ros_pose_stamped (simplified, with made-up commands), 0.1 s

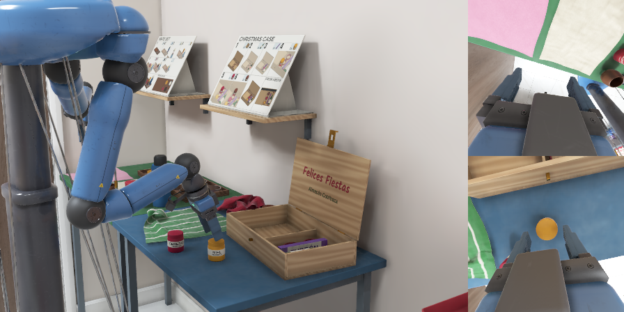R 336 -228 88, 33 -8 -94, -23 -97 0, 67. L 383 779 214, 0 0 -100, 0 -100 0, 94. Base. Camera -575 -1505 662, 60 77 -21, 79 -62 -1
right_pose: {position: {x: 0.3355, y: -0.2281, z: 0.0884}, orientation: {x: 0.978, y: -0.116, z: 0.172, w: 0.021}}
right_gripper: {position: 0.0672}
left_pose: {position: {x: 0.3833, y: 0.7794, z: 0.2141}, orientation: {x: 1.000, y: 0.001, z: -0.001, w: 0.001}}
left_gripper: {position: 0.0940}
base: {forward: 0.0000, left: 0.0000, turn_left: 0.000}

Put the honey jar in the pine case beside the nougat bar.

right_pose: {position: {x: 0.3378, y: -0.2284, z: 0.0662}, orientation: {x: 0.978, y: -0.116, z: 0.171, w: 0.020}}
left_pose: {position: {x: 0.3836, y: 0.7794, z: 0.2141}, orientation: {x: 1.000, y: 0.001, z: -0.001, w: 0.001}}
